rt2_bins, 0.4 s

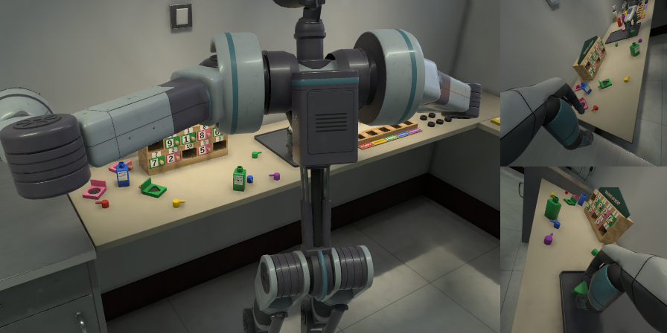R 577 -150 34, -1 0 -100, 21 98 0, 15, tips 21 33 153, 23 83 154, 9 55 83. L 206 631 234, 0 -1 -100, -93 36 0, 27, tips 21 -25 153, 22 -90 155, 9 -55 93. Camera -1004 349 897, 85 -16 -49, -18 -98 2

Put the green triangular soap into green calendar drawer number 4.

0 119 159 154 128 128 133 254 128 128 128 128 128 128 128 129 125 128 128 128 128 128 128 198 128 128 128 128 128 128 128 128 128
